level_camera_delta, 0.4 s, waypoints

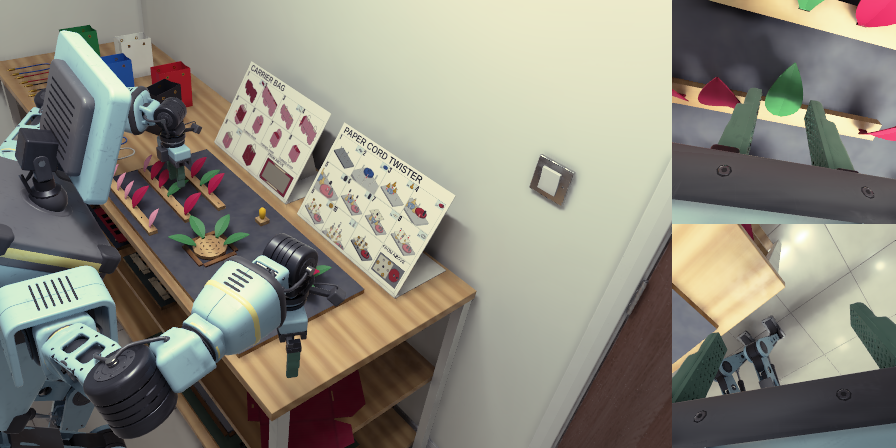R -20 854 739, 0 100 0, 25 0 -97, 110. L -375 986 1448, 1 100 0, 63 -1 -78, 40. Base. Camera 1062, 5 61 79, 100 -9 0

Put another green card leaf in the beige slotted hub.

R500500500 L501517499500500500496 B500500500
